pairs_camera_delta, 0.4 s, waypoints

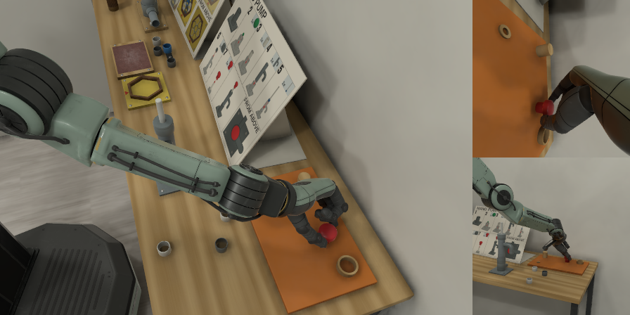R 184 147 778, 52 75 40, 55 -65 53, 19, tips 20 29 149, 20 82 150, 8 53 89, -13 48 80. Base. Camera 745, 0 -63 -78

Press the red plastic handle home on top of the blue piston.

position x=-8 y=-8 z=-4 grip=-18 thumb thumb_x=+4 thumb_y=+39 thumb_z=-16 index index_x=+7 index_y=-39 index_z=-17 middle middle_x=+0 middle_y=+0 middle_z=-4 ring ring_x=+0 ring_y=+0 ring_z=-4 | base forward=+0 left=+0 turn_left=+0.0
